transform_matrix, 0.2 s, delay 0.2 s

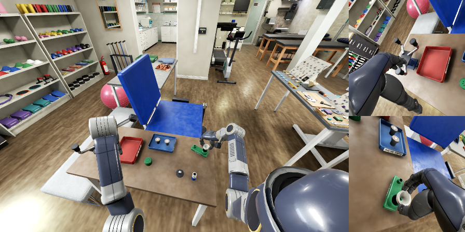R 496 -389 895, 0 0 -100, 89 45 0, 31, tips 15 22 124, 24 67 125, 6 68 125, -10 42 56, -22 42 51. L 548 101 1078, 0 0 -100, -94 -34 0, 96, tips 15 12 123, 21 -106 124, 4 -106 125, -13 -107 122, -28 -104 102. Base. Camera 113 -31 1557, 71 -26 -65, -35 -94 0
right matrix: -0.449 0.894 -0.002 0.496 0.894 0.449 0.002 -0.389 0.002 -0.001 -1.000 0.895; gripper: 0.031; thumb: 0.015 0.022 0.124; index: 0.024 0.067 0.125; middle: 0.006 0.068 0.125; ring: -0.010 0.042 0.056; little: -0.022 0.042 0.051
left matrix: 0.339 -0.941 -0.004 0.548 -0.941 -0.339 0.002 0.101 -0.003 0.003 -1.000 1.078; gripper: 0.096; thumb: 0.015 0.012 0.123; index: 0.021 -0.106 0.124; middle: 0.004 -0.106 0.125; ring: -0.013 -0.107 0.122; little: -0.028 -0.104 0.102
base: 0.000 0.000 0.000

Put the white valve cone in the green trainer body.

right matrix: -0.450 0.893 -0.003 0.498 0.893 0.450 -0.001 -0.388 0.000 -0.003 -1.000 0.879; gripper: 0.016; thumb: 0.016 0.036 0.122; index: 0.023 0.061 0.124; middle: 0.006 0.061 0.123; ring: -0.011 0.042 0.056
left matrix: 0.339 -0.941 -0.004 0.548 -0.941 -0.339 0.001 0.100 -0.003 0.003 -1.000 1.078
